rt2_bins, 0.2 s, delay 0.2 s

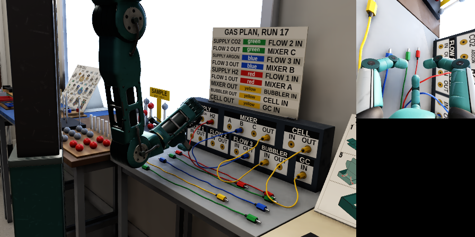R 331 312 72, 27 75 -60, 91 0 41, 37, tips 0 -27 136, 23 13 136, -23 13 136. Base. Camera -50 -882 456, 31 93 -22, 95 -31 3

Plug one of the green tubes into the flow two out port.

0 128 128 128 128 128 128 191 128 128 128 128 128 128 128 128 128 128 128 128
